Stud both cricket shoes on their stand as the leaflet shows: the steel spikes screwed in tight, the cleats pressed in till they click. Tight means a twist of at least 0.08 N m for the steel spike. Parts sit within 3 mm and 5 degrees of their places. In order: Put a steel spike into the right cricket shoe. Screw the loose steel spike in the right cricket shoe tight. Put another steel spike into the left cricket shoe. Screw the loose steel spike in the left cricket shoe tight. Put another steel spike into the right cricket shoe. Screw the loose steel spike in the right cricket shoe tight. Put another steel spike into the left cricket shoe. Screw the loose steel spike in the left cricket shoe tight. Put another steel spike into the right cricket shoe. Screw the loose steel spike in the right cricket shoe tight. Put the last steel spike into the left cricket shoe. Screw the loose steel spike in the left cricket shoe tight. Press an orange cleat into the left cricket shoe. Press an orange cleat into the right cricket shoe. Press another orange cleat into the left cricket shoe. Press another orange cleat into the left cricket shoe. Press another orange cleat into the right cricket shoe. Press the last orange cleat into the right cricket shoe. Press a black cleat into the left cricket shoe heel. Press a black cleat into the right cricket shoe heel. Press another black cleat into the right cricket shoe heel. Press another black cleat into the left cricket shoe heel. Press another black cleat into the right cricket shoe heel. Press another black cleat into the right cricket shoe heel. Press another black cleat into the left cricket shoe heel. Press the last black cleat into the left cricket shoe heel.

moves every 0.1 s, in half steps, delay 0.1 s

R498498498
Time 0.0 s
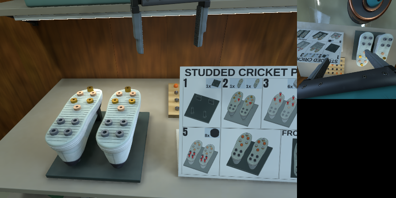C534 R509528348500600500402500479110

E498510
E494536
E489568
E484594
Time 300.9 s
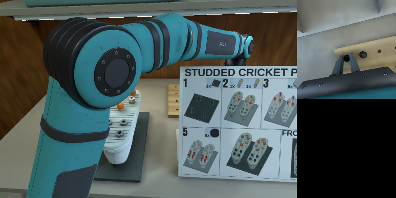C534 R573609401498597474400500509020

R498480498
hold
hold
hold
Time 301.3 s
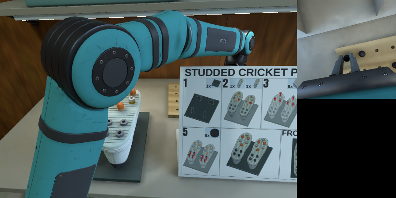C534 R573606401498597474400500509020

R490490495500500498500
R475482492498500498500
R451470486496500496500
R426464482495502494500
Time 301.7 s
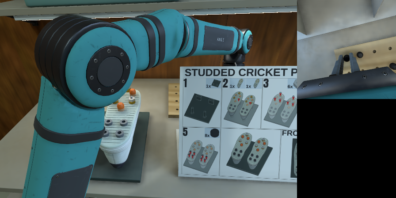C534 R570605400498596473400501509020

R402464478495502492500
R387472476493502491500
R379482477493500491500
R377486478493500491500
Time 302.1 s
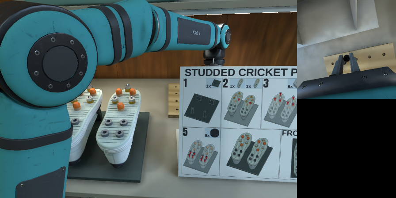C534 R552599396504595469401507510020

R377486475493500493500
R379484473493502493500
R382480467495502494500
R385472456
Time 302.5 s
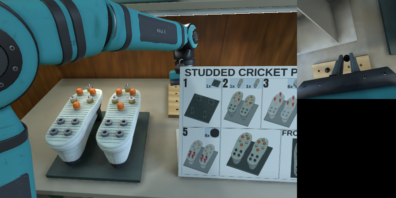C534 R529597392510593465401514509020

R394460444502500498500
R405450435504500500500
R419438427504500504500
R427428425505500508500
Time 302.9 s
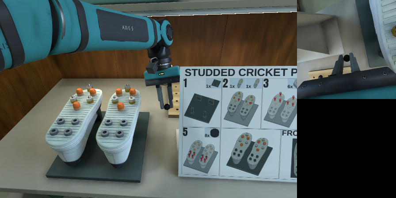C534 R509590381511593466402515509020

R432426420505500508500
R432428416505500510500
R426440415505500510500
R418452415505500510500
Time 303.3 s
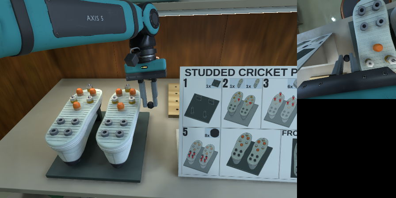C534 R496577366507595469401510509020

R410466416505500510500
R408476418505500510500
R413488424505500510500
R424496435503500508500
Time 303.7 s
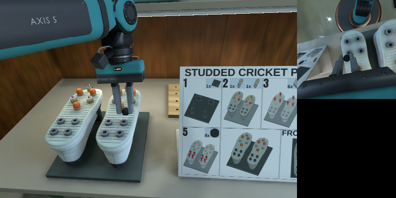C534 R479571351502596472401504509020

R441500451503500506500
R461500467503500506500
R480500482
R493498491500500502500
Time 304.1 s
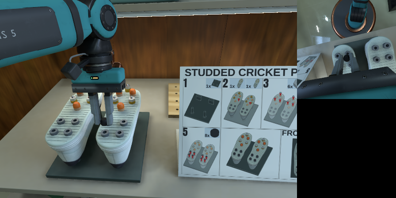C534 R469571342498597474400501509020

hold
hold
hold
R500504496
R499510494
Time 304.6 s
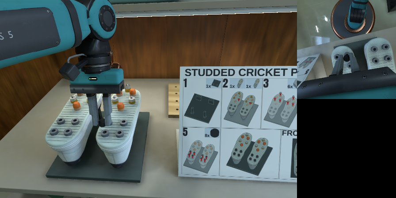C534 R468571342498597474400500509020

R499512492
R501512494
R502510496
R500510498
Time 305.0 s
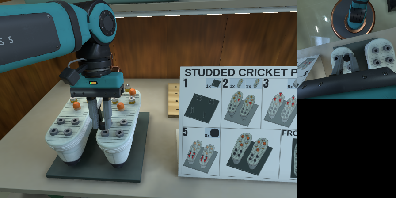C534 R468573341498597474400500509020

R500508498
R500508498
R500508498
R500508498
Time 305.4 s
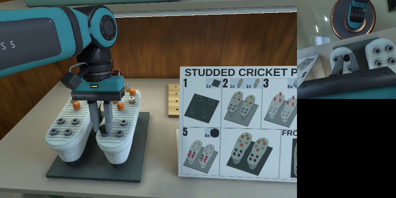C534 R468575341498597474400500509020

R500506498
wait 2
R500508498
R500514498
R500518498
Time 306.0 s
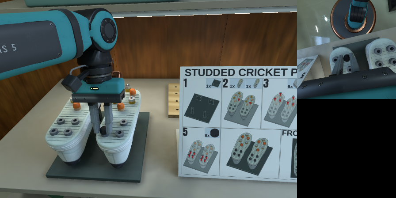C534 R468577341498597474400500509020

R500522498
hold
hold
R500512498
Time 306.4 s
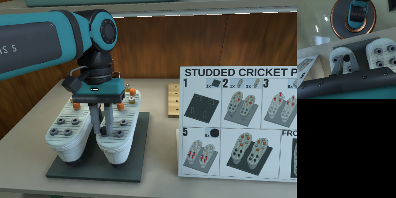C534 R468577341498597474400501509020

R500504498
R500498498
R500494498500500500504
R500492498
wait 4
R500492498500500500510
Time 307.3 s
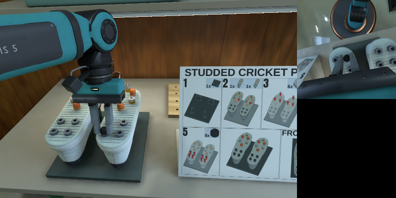C534 R468577341498597474400500509020

R500490498500500500506
hold
R500494500
R500488502
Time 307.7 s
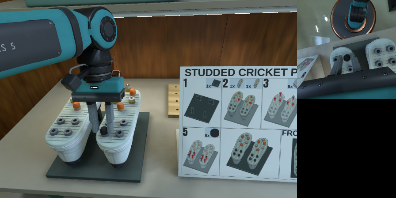C534 R468576341498597474400500509026

R503478506500500500505
R511474513
R524474526
R546482544500502496500
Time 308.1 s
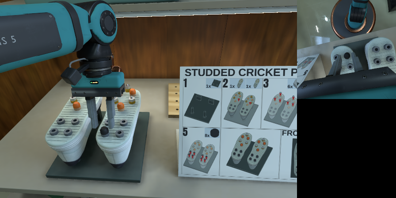C534 R469573342498597474400501509031

R568490562499502494500
R583502575497502494500
R590510580497500494500
R591520581497500492500
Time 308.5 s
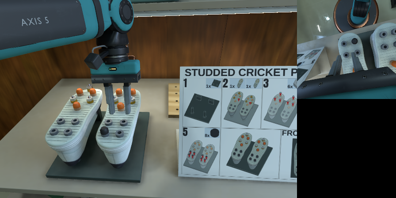C534 R480571353500596473401503510031

R589528582499500490500
R580542580499500490500
R572554579499500490500
R566568576499500490500
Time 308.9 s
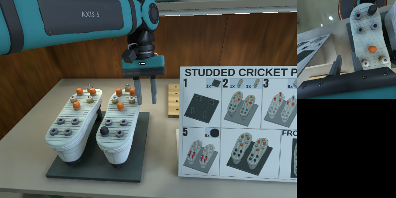C534 R497576369505596472401508510031

R564574572499502492500
R568574569
R574564568500500496500
R586548563502500500500
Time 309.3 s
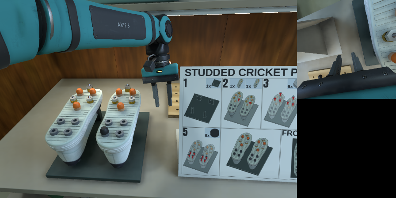C534 R510590384509595470401512511031

R597534556502500502500
R608524546505498506500
R613518539507498507500
R616516531509498509500
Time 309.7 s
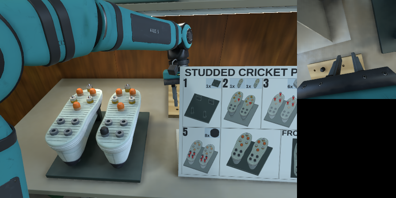C534 R529598395507595471401511511031

R613516526509498509500
R605516521509496509500
R590516517507498507500
R567514511505498506500
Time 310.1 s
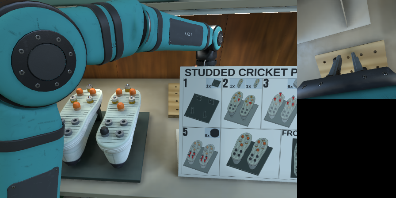C534 R550602401501597476401503510031

R545510508
R522504502502498500500
R508498499502500500500
hold
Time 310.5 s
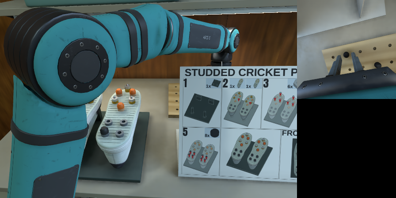C534 R561604403498598478400500509031

hold
hold
R498508496
R497516494
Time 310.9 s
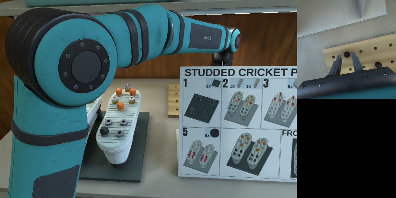C534 R561604403498598479400500509031

R499522494
R499520494
R497516494
R497510494
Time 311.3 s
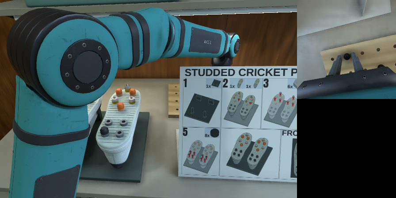C534 R561609402498598479400500509031

R498504496
hold
hold
R500496498500500500478
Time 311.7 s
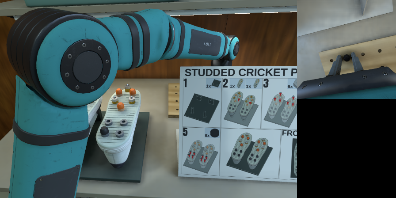C534 R561610402498598479400500509031

hold
hold
R498498498
R498490498
R498476498
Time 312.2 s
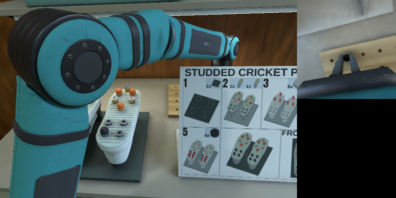C534 R561610402498598479400500509020

R498472498
hold
hold
R500498498
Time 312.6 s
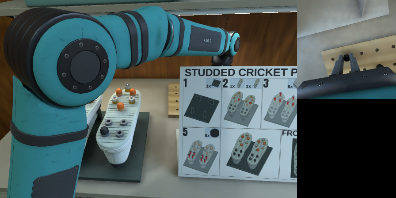C534 R561607402498598479400500509020

hold
R498496496
R487492495500500498500
R473488492
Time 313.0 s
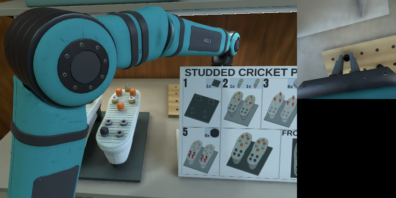C534 R561607402498598479400500509020

R449482489497502494500
R426476485495502492500
R404472481493504491500
R389470477493504491500
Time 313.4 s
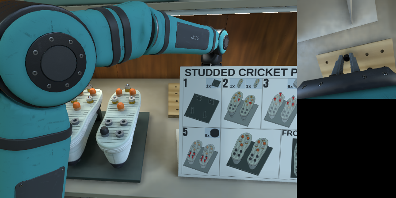C534 R550604400502597477401504510020

R384472472493504491500
R384472469493504493500
R389470461495504493500
R393466453
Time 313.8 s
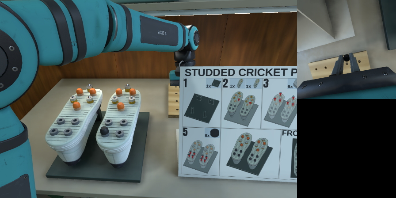C534 R528599395507596472401511512020

R402454440
R411444435
R421430434503500504500
R427422435503500506500
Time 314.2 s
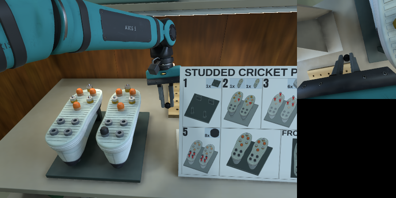C534 R510590384509595472402513513020

R427418435503498508500
R425422435503498508500
R417434434503498508500
R409446434503500506500
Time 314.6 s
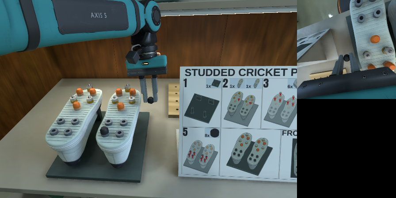C534 R496576372505596474401509512019

R400462436503498506500
R394474438503498506500
R390486440505498507500
R389494442
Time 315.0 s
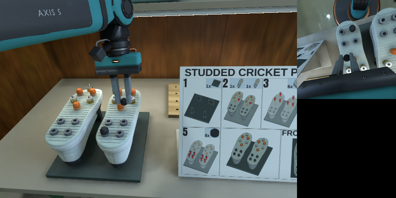C534 R477570360503597476401506511019

R387502444503498506500
R392504447503498506500
R401506452503498508500
R413506456
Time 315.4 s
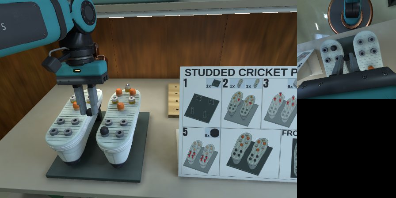C534 R456570350501598478401503510019

R435506468502500504500
R456504478502500504500
R477502490
hold
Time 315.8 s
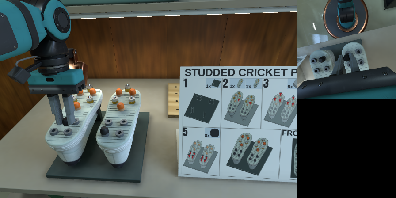C534 R445571344499598479400501509019

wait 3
R500498498
hold
R500504496
R501510494
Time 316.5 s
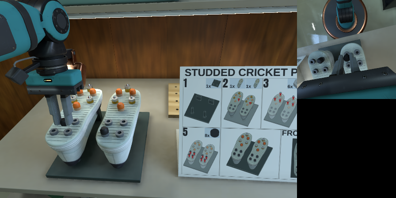C534 R444571344498598479400500509019

R501512494
R501512494
R500510496
R500510498
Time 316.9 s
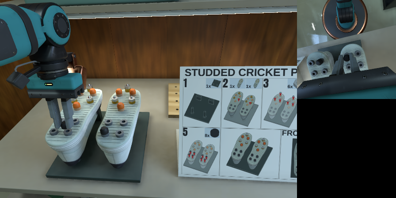C534 R444574343498598479400500509019

R500508498
R502508498
R500508498
R500508498
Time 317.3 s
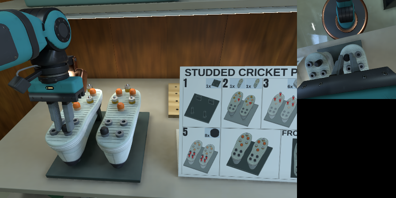C534 R444576343498598479400500509019

R500508498
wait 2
R500506498
R500512498
R500518498
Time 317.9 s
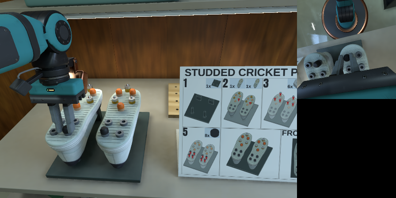C534 R444577343498598479400500509019

R500522498
R500522498
R500520498500500500500
R500512498
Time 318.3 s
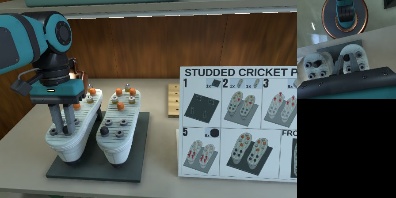C534 R444577343498598480400500509020

R500504498500500500504
R500498498
R500492498
hold
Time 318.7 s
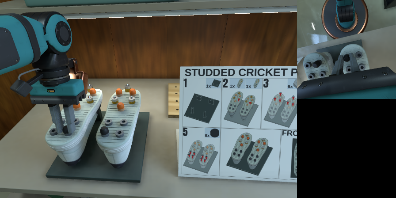C534 R444577343498598480400500509020

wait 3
R500490498500500500510
R500490498500500500506
R500488498
R500492500
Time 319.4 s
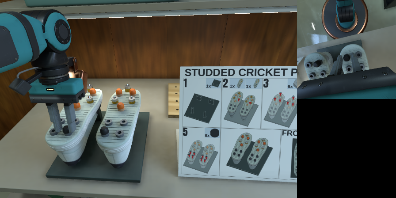C534 R444576343498598480400500509026

R500488502
R502480504500500500505
R511476513
R523476528502500500500
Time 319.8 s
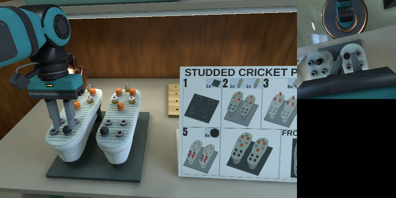C534 R444574344498598480400500509031

R543480550504500500500
R559482569506502499500
R574488584506502499500
R579490589508502499500
